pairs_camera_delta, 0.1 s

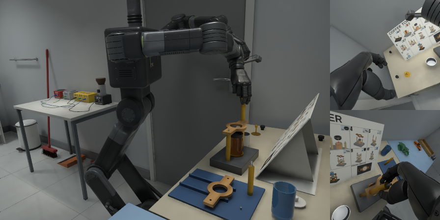R 341 -40 1003, 6 96 26, -1 27 -96, 16, tips 14 30 124, 24 61 125, 6 60 125, -10 43 56, -22 42 51. L 385 -273 1244, 5 96 26, -86 -9 50, 70, tips 15 -4 124, 24 -89 126, 6 -90 126, -10 -40 66, -22 -39 59. Base. Camera 503, -5 -96 -27

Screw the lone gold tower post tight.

R: position x=-1 y=+0 z=+0 rotation rx=-1.7 ry=-25.6 rz=-6.7 grip=+9 thumb thumb_x=+1 thumb_y=-4 thumb_z=-1 index index_x=+0 index_y=+5 index_z=+0 middle middle_x=+0 middle_y=+6 middle_z=+0 ring ring_x=+0 ring_y=-3 ring_z=+3 little little_x=+1 little_y=-1 little_z=+1 | L: position x=+0 y=+0 z=+0 grip=+1 thumb thumb_x=+0 thumb_y=+0 thumb_z=+0 index index_x=+0 index_y=+0 index_z=+0 middle middle_x=+0 middle_y=+0 middle_z=+0 ring ring_x=+0 ring_y=+0 ring_z=-1 little little_x=+0 little_y=+0 little_z=+0 | base forward=+0 left=+0 turn_left=+0.0
